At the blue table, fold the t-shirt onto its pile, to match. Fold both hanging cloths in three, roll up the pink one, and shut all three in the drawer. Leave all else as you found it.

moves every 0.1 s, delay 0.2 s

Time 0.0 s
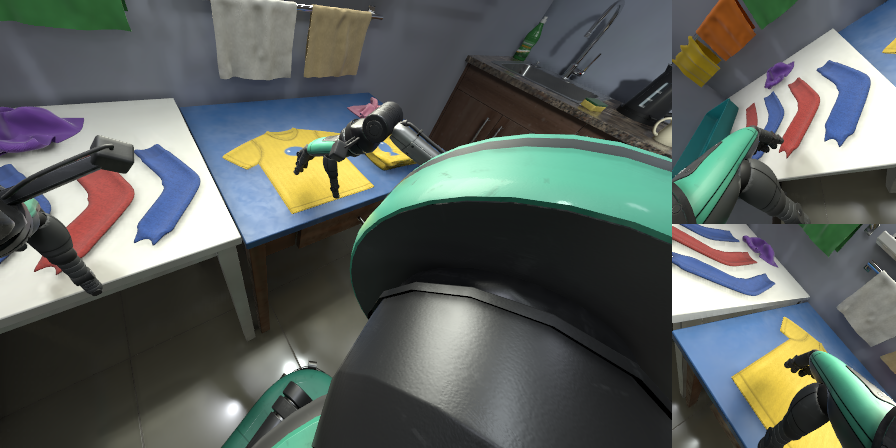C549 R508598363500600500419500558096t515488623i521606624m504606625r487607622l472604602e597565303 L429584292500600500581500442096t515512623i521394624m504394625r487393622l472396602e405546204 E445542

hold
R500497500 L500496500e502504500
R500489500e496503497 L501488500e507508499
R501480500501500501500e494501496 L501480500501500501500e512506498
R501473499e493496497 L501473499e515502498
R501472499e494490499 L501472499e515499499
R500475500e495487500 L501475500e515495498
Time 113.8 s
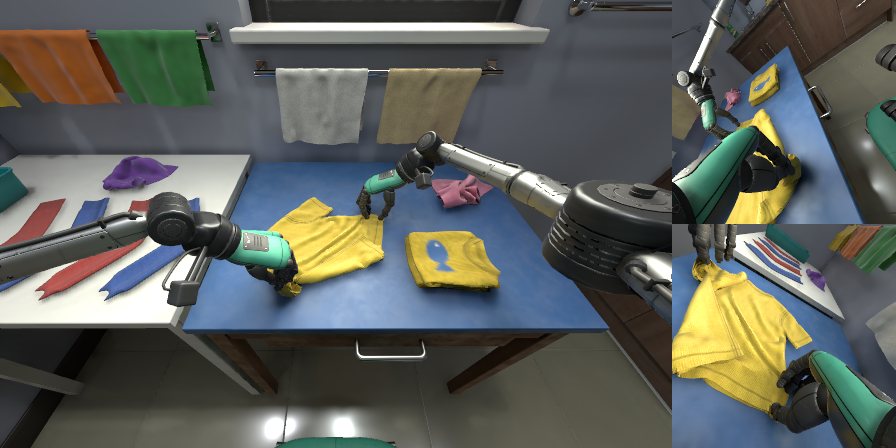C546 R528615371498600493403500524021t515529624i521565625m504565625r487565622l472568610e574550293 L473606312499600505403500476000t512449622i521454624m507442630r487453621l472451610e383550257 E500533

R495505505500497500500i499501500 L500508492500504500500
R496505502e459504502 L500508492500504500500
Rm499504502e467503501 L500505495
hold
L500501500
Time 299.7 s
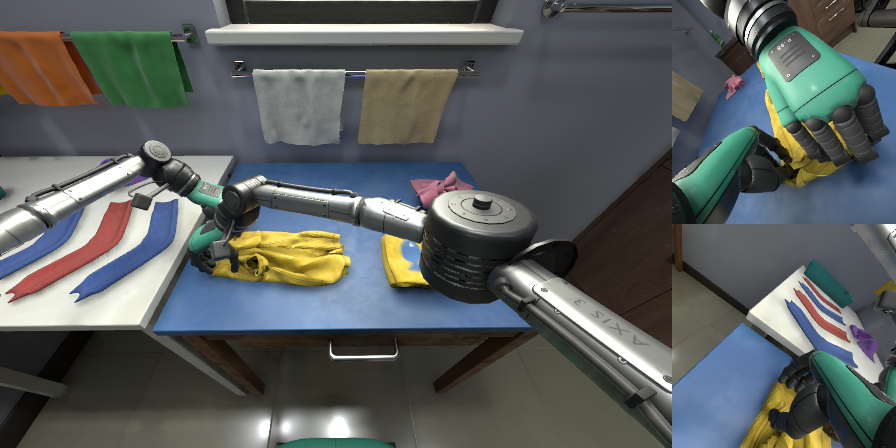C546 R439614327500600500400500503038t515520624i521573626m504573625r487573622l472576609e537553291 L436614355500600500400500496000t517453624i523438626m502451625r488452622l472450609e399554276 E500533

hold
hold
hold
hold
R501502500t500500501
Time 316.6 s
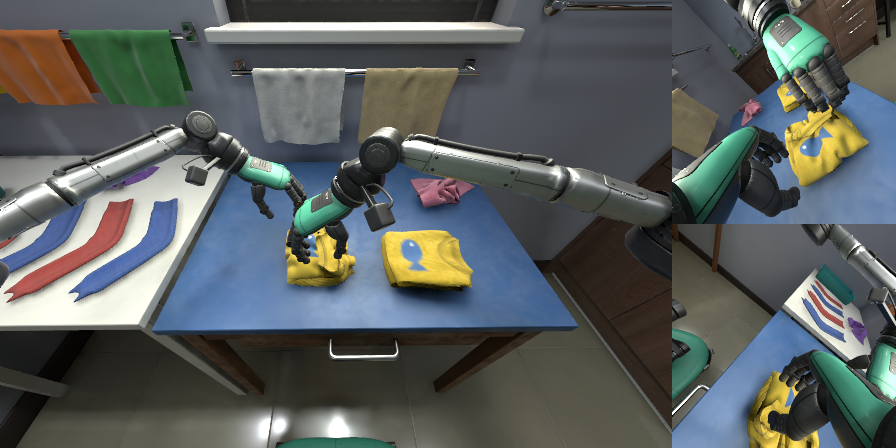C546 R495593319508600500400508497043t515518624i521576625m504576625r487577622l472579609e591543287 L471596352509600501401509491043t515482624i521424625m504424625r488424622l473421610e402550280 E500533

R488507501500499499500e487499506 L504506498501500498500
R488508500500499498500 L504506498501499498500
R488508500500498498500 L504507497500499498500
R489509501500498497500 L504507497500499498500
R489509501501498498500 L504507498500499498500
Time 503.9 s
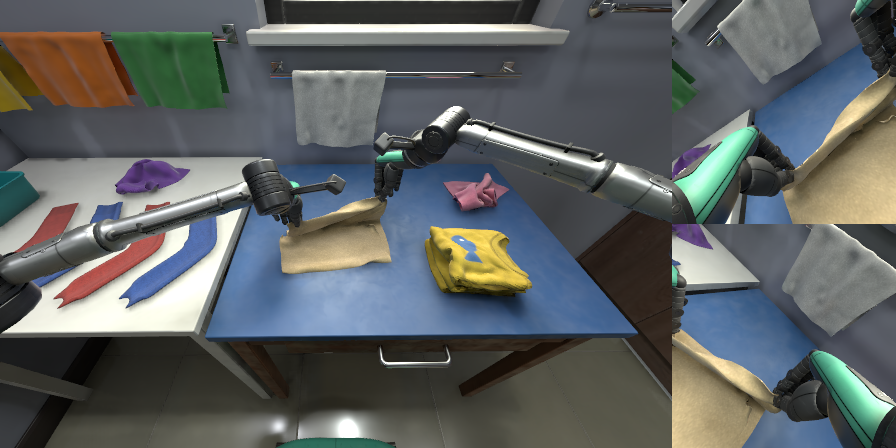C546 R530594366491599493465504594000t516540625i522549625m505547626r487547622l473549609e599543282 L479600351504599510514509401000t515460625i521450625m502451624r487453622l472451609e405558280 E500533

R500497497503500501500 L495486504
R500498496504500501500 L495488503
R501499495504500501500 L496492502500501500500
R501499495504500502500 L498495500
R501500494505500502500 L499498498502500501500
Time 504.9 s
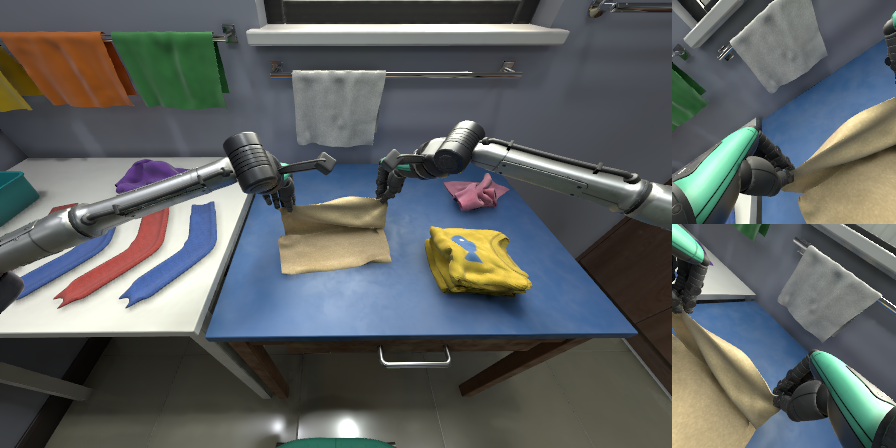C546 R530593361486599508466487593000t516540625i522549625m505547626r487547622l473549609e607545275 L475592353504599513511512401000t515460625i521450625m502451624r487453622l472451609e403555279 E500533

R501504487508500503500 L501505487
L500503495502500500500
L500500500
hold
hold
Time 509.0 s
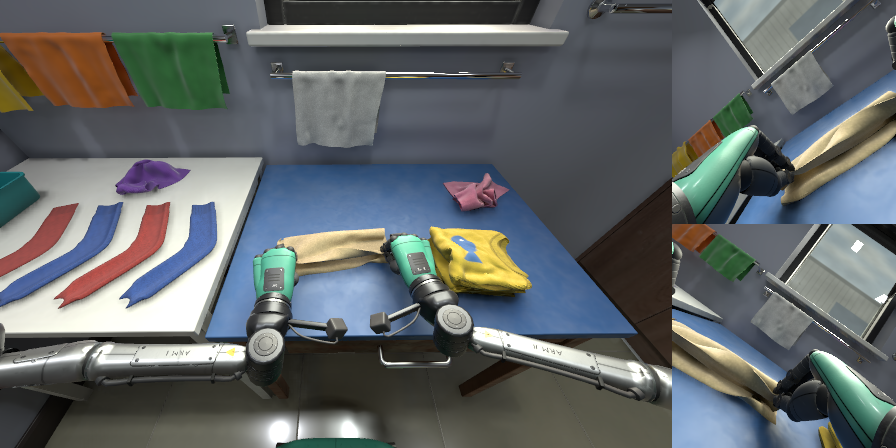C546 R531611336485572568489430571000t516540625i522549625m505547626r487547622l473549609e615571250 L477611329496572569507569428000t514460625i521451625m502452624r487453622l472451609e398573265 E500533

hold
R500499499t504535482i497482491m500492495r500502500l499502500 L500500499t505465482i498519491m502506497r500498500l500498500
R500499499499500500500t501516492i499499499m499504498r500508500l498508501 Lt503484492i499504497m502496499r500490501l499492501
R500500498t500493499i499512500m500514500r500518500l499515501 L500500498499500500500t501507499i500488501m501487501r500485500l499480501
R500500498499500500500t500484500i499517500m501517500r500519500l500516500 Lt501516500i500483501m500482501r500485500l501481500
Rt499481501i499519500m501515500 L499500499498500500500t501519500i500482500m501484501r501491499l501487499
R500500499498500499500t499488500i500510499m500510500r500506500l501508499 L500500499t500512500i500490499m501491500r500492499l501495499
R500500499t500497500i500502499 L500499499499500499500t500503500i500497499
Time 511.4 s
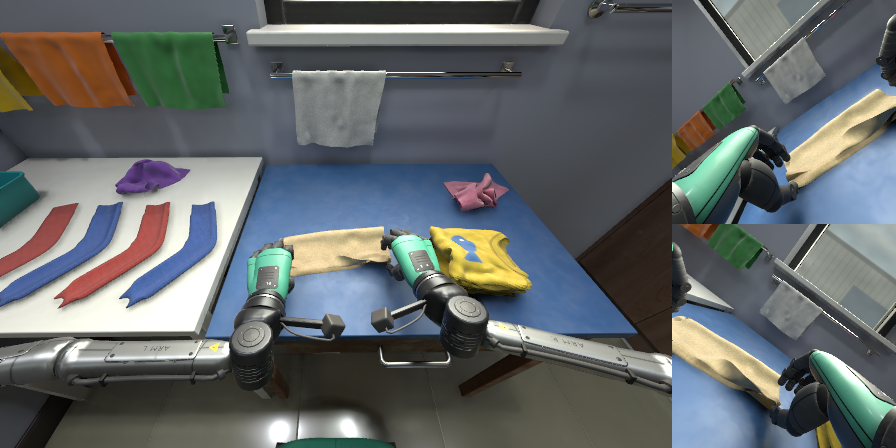C546 R530609329487583554487445582030t515524624i521569625m504569625r487569622l472572609e618566251 L476609323498583555509555417029t515476624i521431625m504431625r488431621l472429609e395569264 E500533

R498488500486502498500 L495489500488502499500
R498486501485502498500 L494488501487502499500
R497487501485502498500 L494487501488502499500
R498491501489502499500 L497491500492501500500
hold
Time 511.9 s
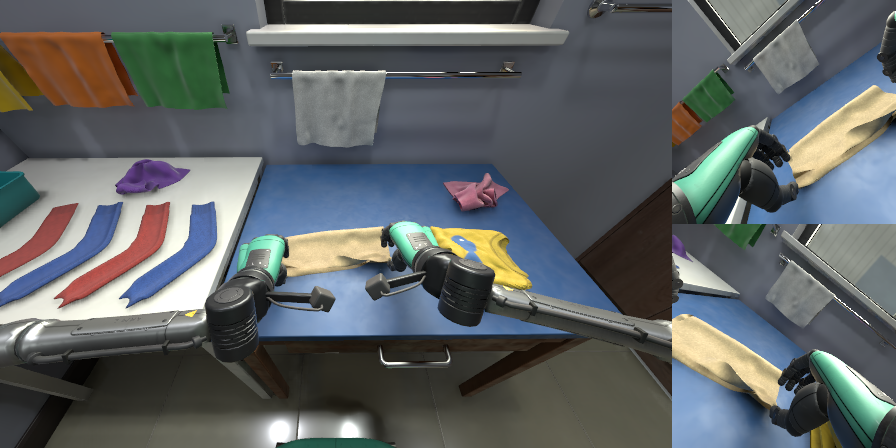C546 R530605329491593537488462592030t515525624i521569625m504569625r487569622l472572609e616563256 L474605322500592540508540409029t515476624i521431625m504431625r488430621l472429609e391564263 E500533

L500499500499500500500
hold
hold
L500500500
R495500502496500499500 L493498502499500499500e494491496
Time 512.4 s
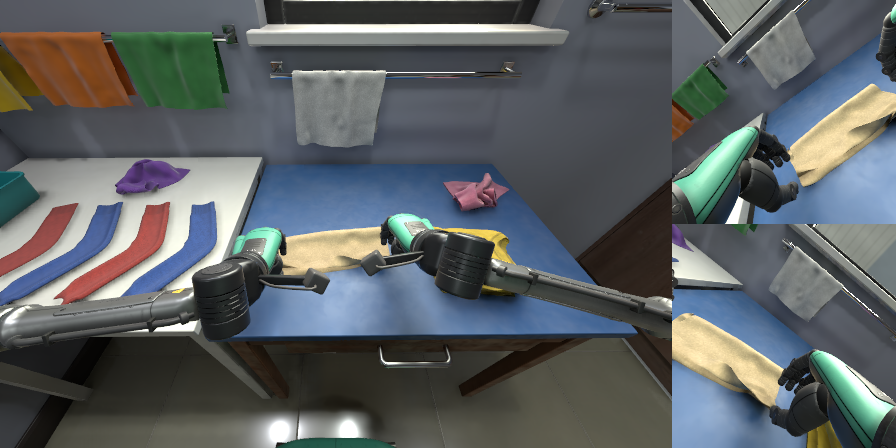C546 R529602329493597525490474596030t515525624i521569625m504569625r487569622l472572609e615562259 L473602322501595531507531405029t515476624i521431625m504431625r488430621l472429609e390561264 E500533

R486500505489501499500 L481495505495502498500
R478499508484502499500 L471491507493503496500
R475500508482503499500e470501534 L468490507492503496500
R477500508483503499500 L469491507492502496500
R479500507484502499500 L472491507492502496500
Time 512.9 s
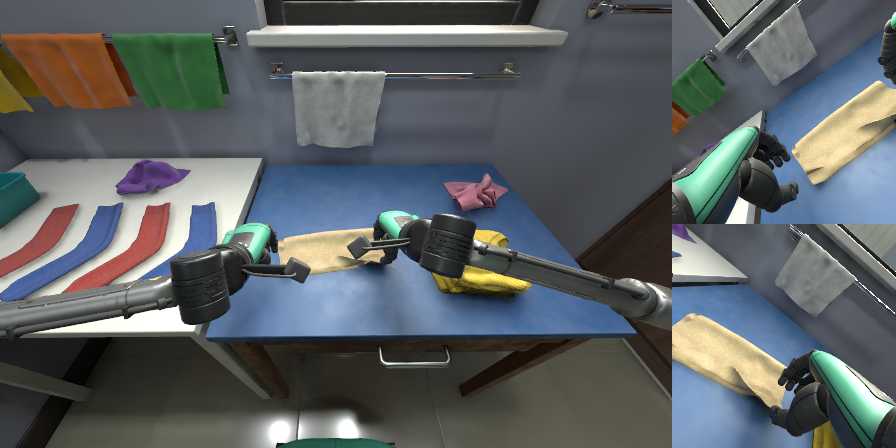C546 R525603330494599513491487599030t515525624i521569625m504569625r487569622l472572609e609563266 L467601324504597526505525403029t515476624i521431625m504431625r488430621l472429609e385556259 E500533

R481501507485502499500 L474492506493502496500
R481501507485502499500 L475492505494502497500
R482502506486502500500 L476493506494501497500
R484502505488502500500 L479493505495501497500
R486503505490502500500 L481494505495501498500
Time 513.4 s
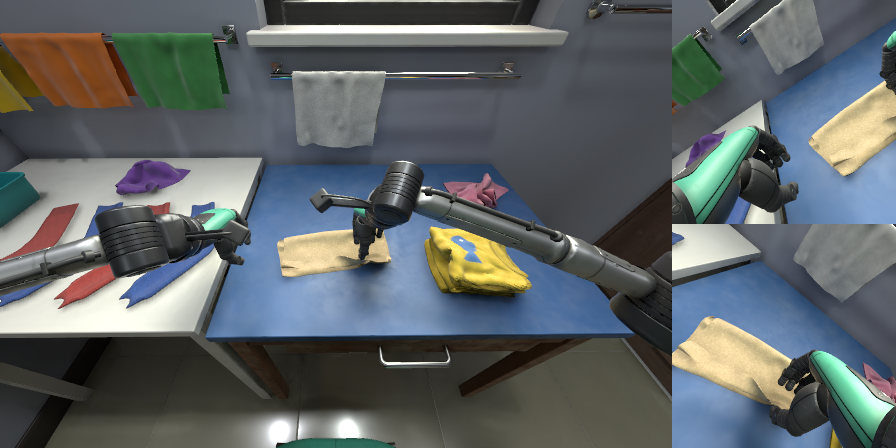C546 R514603333496599485496515599030t515525624i521569625m504569625r487569622l472572609e594563280 L453596327511599513503512401029t515476624i521431625m504431625r488430621l472429609e378546247 E500533

R487504505491502500500 L483495504496502498500
R489504505491501500500 L485495504496501498500
R490504505492501500500 L487496503496501499500
R492504504494501500500 L489496502497501499500
R494504503495501500500 L491497502498500499500
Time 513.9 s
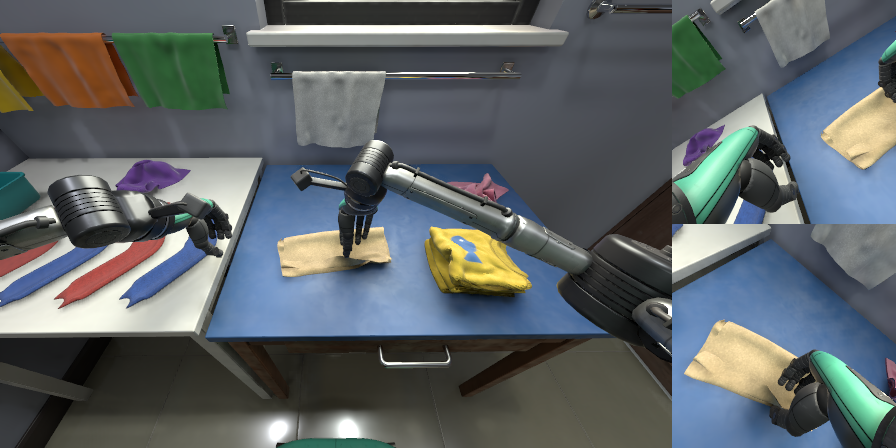C546 R507605335495594466498534594030t515525624i521569625m504569625r487569622l472572609e583564285 L444594329516599504501504400029t515476624i521431625m504431625r488430621l472429609e375543241 E500533

R496504502 L493498501498500499500
R497505502498500500500 L496499501
R498507502 L498499500
R499509502
R500511501
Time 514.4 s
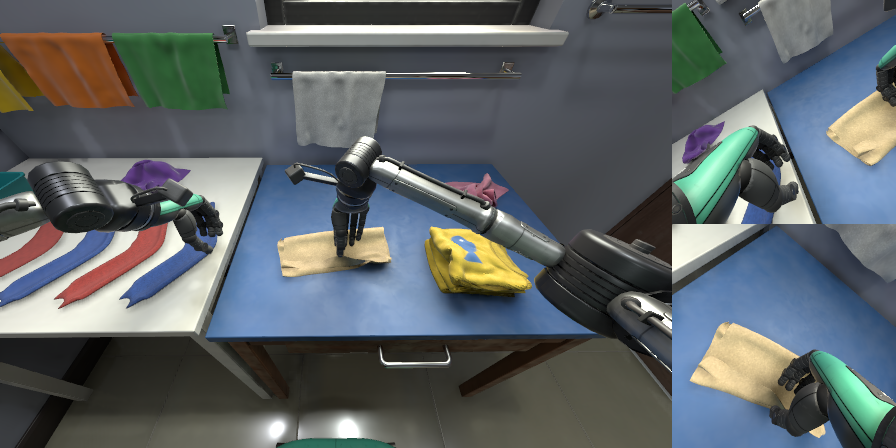C546 R504607336495591459499541591030t515525624i521569625m504569625r487569622l472572609e578564287 L440592329517598500500500400029t515476624i521431625m504431625r488430621l472429609e375542240 E500533

R500511500
R500508498
R500504495
R500500491
R500499486
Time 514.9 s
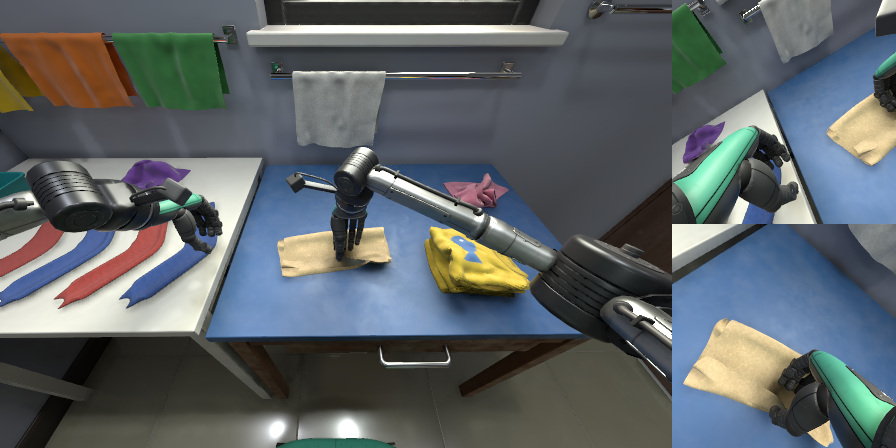C546 R504612336495591458499542591030t515525624i521569625m504569625r487569622l472572609e577566287 L439592329517599500500500400029t515476624i521431625m504431625r488430621l472429609e375541240 E500533

R501499483e509500497
R501499483
R500498485
R500498486
R500498488
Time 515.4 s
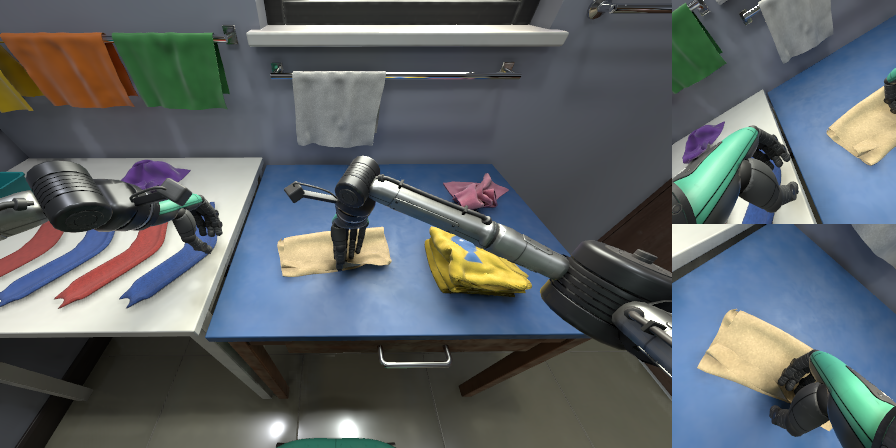C546 R504612331495591458499542591030t515525624i521569625m504569625r487569622l472572609e581566285 L439592329517598500500500400029t515476624i521431625m504431625r488430621l472429609e375541240 E500533

R500498489
R500498489
R501499488
R500499488
R500499489
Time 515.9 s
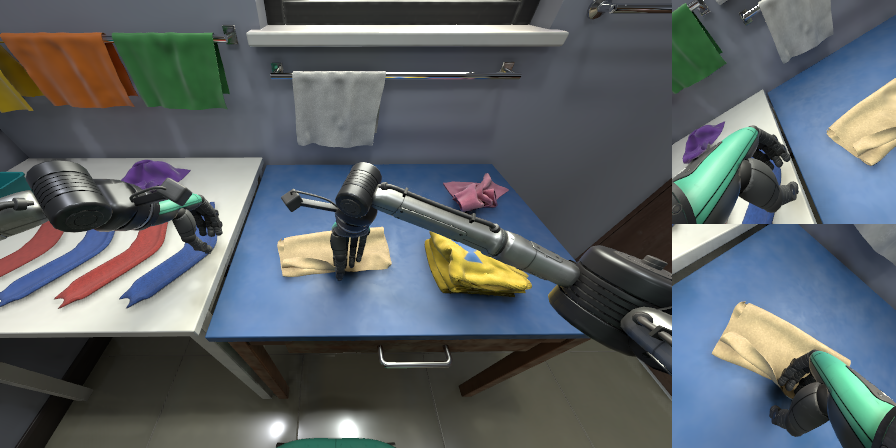C546 R504611324495591458499542591030t515525624i521569625m504569625r487569622l472572609e583567284 L439592329517599500500500400029t515476624i521431625m504431625r488430621l472429609e375541240 E500533

R500498492
R500495495
R500491498
R500487499
R500488499
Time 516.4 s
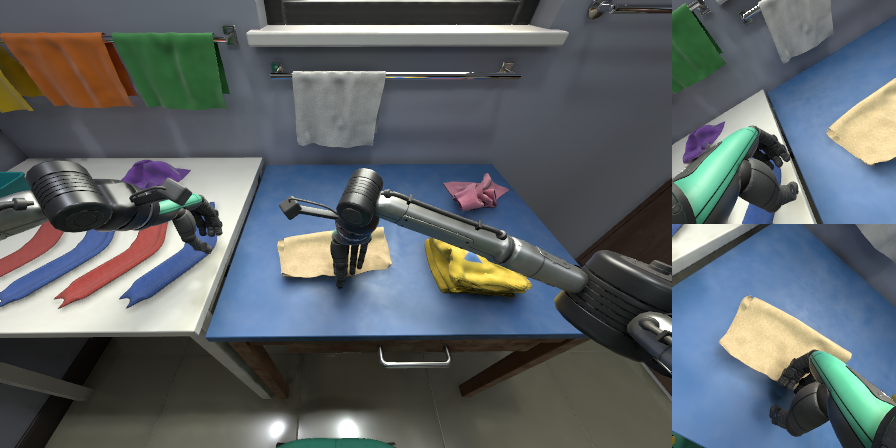C546 R504610319495591458499542591030t515525624i521569625m504569625r487569622l472572609e585568283 L439592329517599500500500400029t515476624i521431625m504431625r488430621l472429609e375541240 E500533

hold
hold
hold
hold
B505499500
B513498500
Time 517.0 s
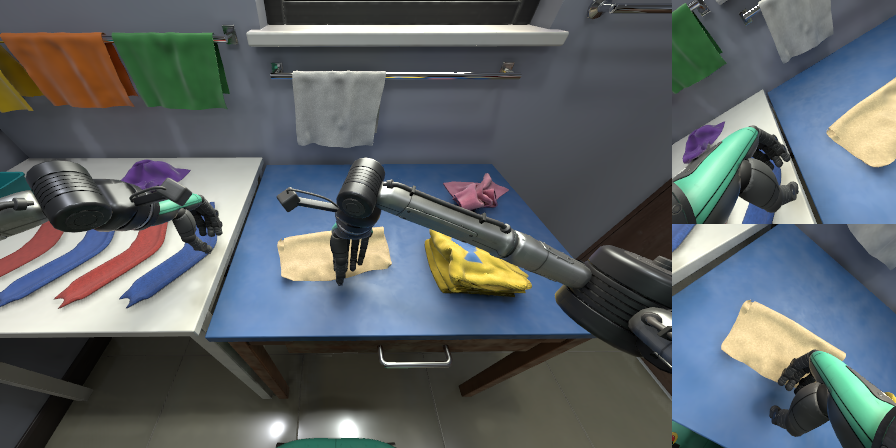C546 R504606319495591458499542591030t515525624i521569625m504569625r487569622l472572609e585567283 L439592329517599500500500400029t515476624i521431625m504431625r488430621l472429609e375541240 E500533

B523497500
B530497499
B533496499
B532496499
B528497500
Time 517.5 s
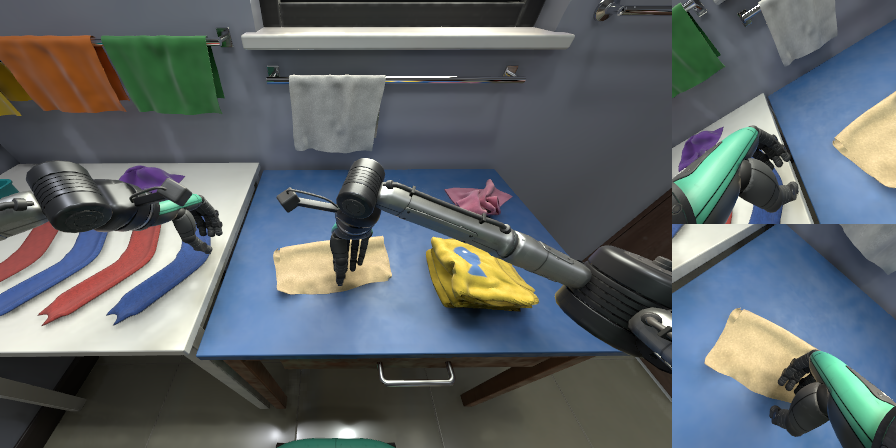C546 R504606319495591458499542591030t515525624i521569625m504569625r487569622l472572609e584567282 L439592329517599500500500400029t515476624i521431625m504431625r488430621l472429609e375541238 E500533

L500498498 B522498500
B512498500
hold
hold
hold
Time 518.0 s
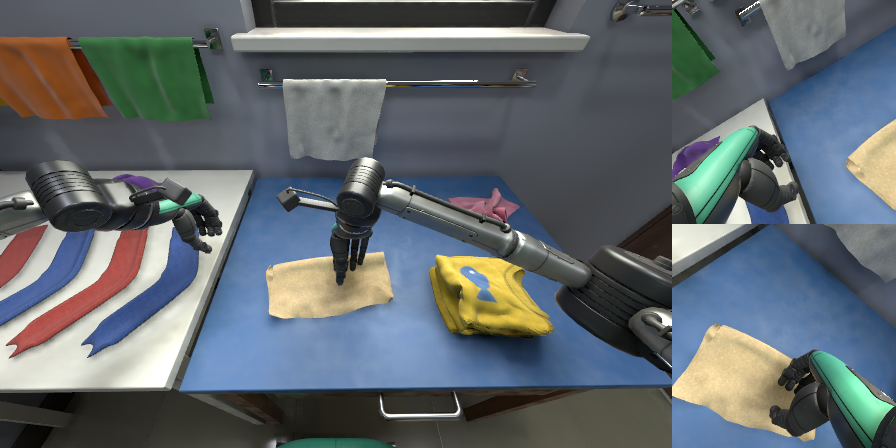C546 R504607318495590458499542591030t515525624i521569625m504569625r487569622l472572609e585566282 L439593329517598500500500400029t515476624i521431625m504431625r488430621l472429609e375541239 E500533

hold
hold
hold
hold
Rt500499500i500501500m500501500r500502500l500501500 L501500499t500501500i500499500m500499500r500499500l500499500
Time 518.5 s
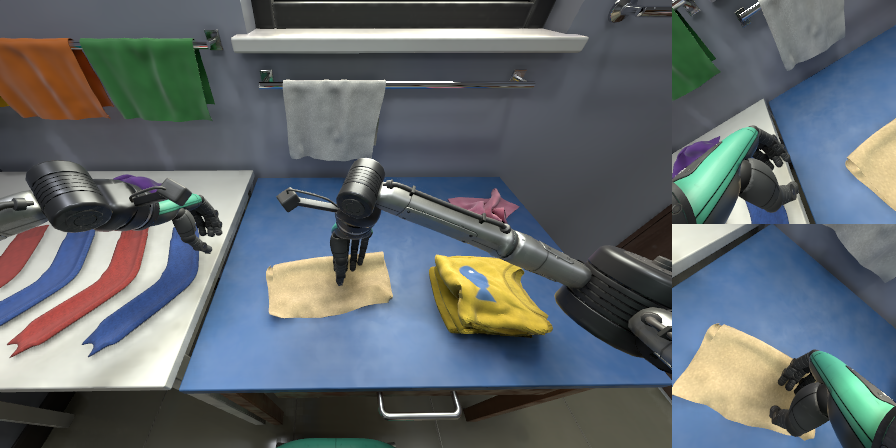C546 R504606318495591458499542591030t515525624i521569625m504569625r487569622l472572609e585567283 L439592329517599500500500400029t515476624i521431625m504431625r488430621l472429609e375541240 E500533

R504500501502499500500t500493500i500507500m500507500r500507500l500507500 L506502497500499501500t500506500i500494500m500493500r500494500l500493500
R508500502505498500500t500488500i500512500m500512500r500512500l501510500 L513505495500498502500t500512500i500488500m500488500r500488500l501490500
R512500503507498499500t500488500i500512500m500511500r500512500l500511500 L520507492500498503500t500512500i500488500m500488500r500488500l501490500
R513499503509497499500m500507500l500507500 L523509490500498503500
R515499503510497499500 L525511489500497504500l500496500
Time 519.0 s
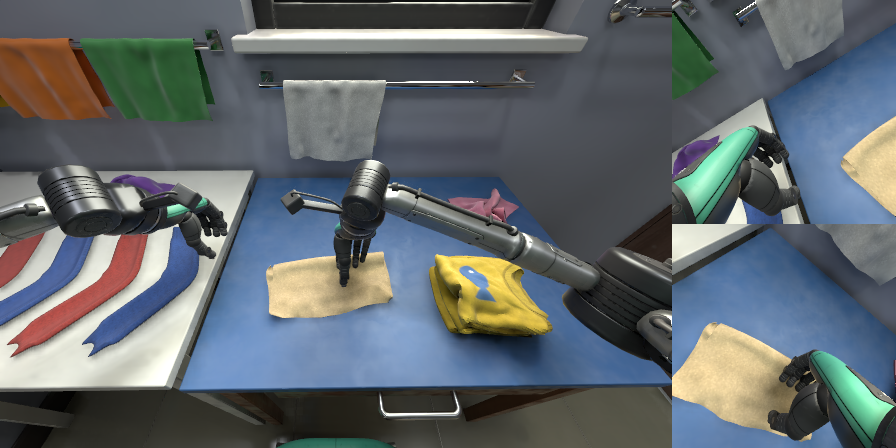C546 R506606319496592462498538592047t515516624i521578625m504579625r487578622l473580609e586567283 L442594328516599500502500400046t515484624i521422625m504422625r488422622l473420610e375542241 E500533

R515500503510496500500 L527512489500497504500
R516500504510496500500 L529512489500497504500
R517500504511496499500 L529512489500497505500
R517500504511497499500 L529511488500496505500
R517500504510497500500 L528511488500496504500
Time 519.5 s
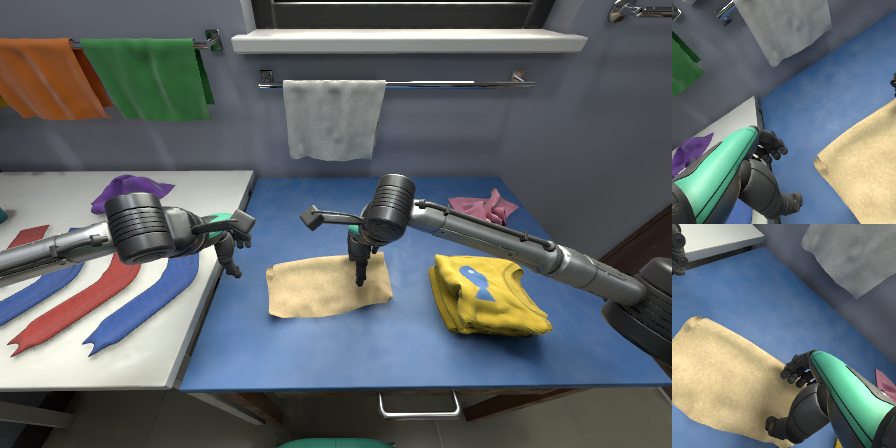C546 R514606322499598478492521597057t515511624i521583625m504583625r487584622l473585609e595566278 L456600323509600501507500400057t515489624i521417625m504417625r488417621l473415610e379548251 E500533

R516500504510497500500 L527511489499497504500e519513526
R514500503509497500500 L524510490499498504500
R512500502508497500500 L521508492500498503500
R510500502506498500500 L517507493500498503500
R506500501504499500500 L510504496
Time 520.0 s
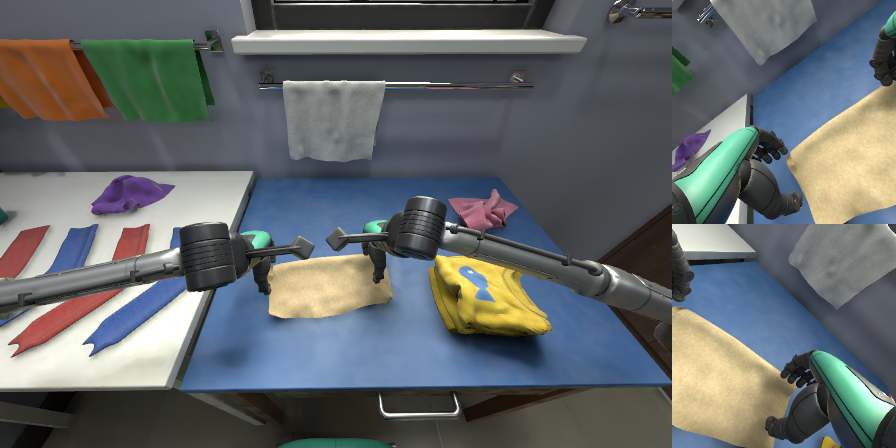C546 R521607324500600496487504599057t515511624i521583625m504583625r487584622l473585609e604564271 L469605317502600500513500401057t515489624i521417625m504417625r488417621l473415610e388556264 E500533

hold
L500500500
hold
hold
R500507500 L501507500
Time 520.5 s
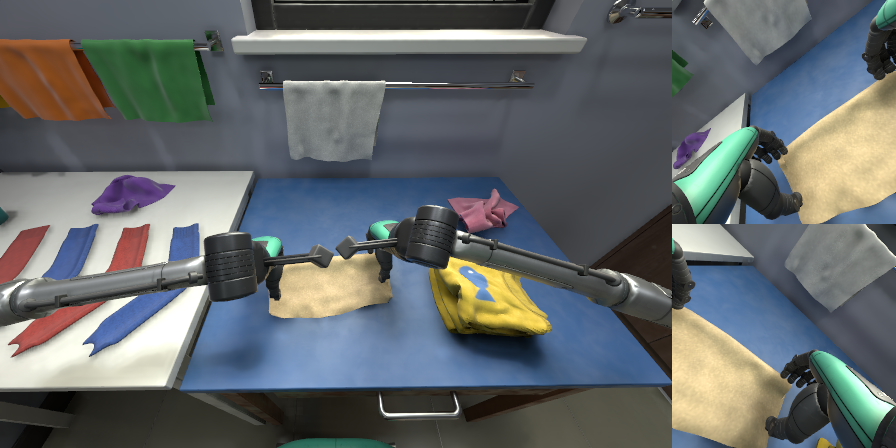C546 R524607325500600500486500599057t515511624i521583625m504583625r487584622l473585609e607564268 L472607316500600500514500401057t515489624i521417625m504417625r488417621l473415610e393559268 E500533

R499513499 L501514500
R499516498 L501517500
R500513499 L501513500
R500510499 L501510500
R500508500 L500507500
